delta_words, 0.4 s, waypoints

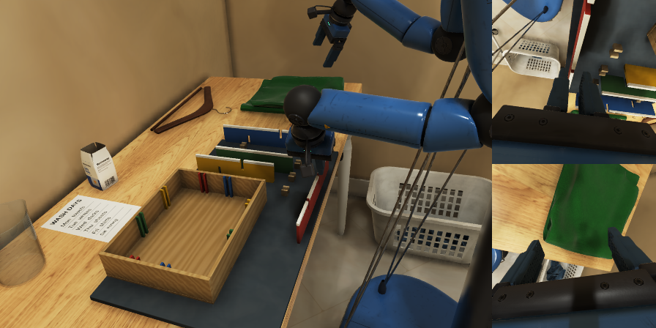R 216 386 1262, -30 88 38, -18 -44 88, 94. L 117 500 767, 16 89 42, -93 -1 37, 19. Base. Camera 616, -5 53 85, 100 9 0

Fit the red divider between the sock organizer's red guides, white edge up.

R right 0 L down 48 tipright 1 B500500500
